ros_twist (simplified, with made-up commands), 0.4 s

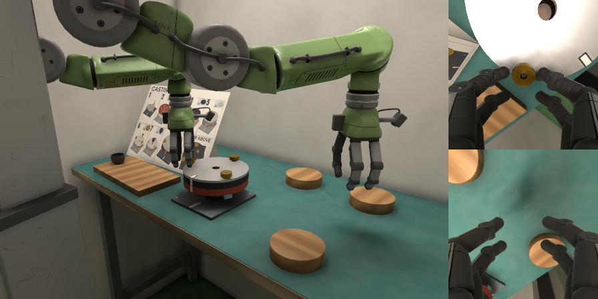R 372 -428 141, 0 0 -100, -84 -55 0, 49, tips 18 -33 147, 18 33 146, -18 33 147, -18 -32 147. L 357 16 110, 0 0 -100, -85 -52 0, 36, tips 19 26 146, 18 -26 147, -18 -26 146, -18 26 147. Base. Camera -304 -528 406, 81 50 -30, 52 -85 -2

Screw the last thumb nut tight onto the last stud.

right_twist: {linear: {x: 0.000, y: 0.000, z: 0.000}, angular: {x: 0.00, y: 0.00, z: 0.00}}
right_gripper: {position: 0.050}
right_thumb: {thumb_x: 0.000, thumb_y: 0.000, thumb_z: 0.000}
right_index: {index_x: 0.000, index_y: 0.000, index_z: 0.000}
right_middle: {middle_x: 0.000, middle_y: 0.000, middle_z: 0.000}
right_ring: {ring_x: 0.000, ring_y: 0.000, ring_z: 0.000}
left_twist: {linear: {x: -0.018, y: -0.031, z: 0.000}, angular: {x: 0.01, y: 0.00, z: 2.19}}
left_gripper: {position: 0.036}
left_thumb: {thumb_x: 0.000, thumb_y: 0.000, thumb_z: 0.000}
left_index: {index_x: 0.000, index_y: 0.000, index_z: 0.000}
left_middle: {middle_x: 0.000, middle_y: 0.000, middle_z: 0.000}
left_ring: {ring_x: 0.000, ring_y: 0.000, ring_z: 0.000}
cmd_vel: {linear: {x: 0.000, y: 0.000}, angular: {z: 0.000}}
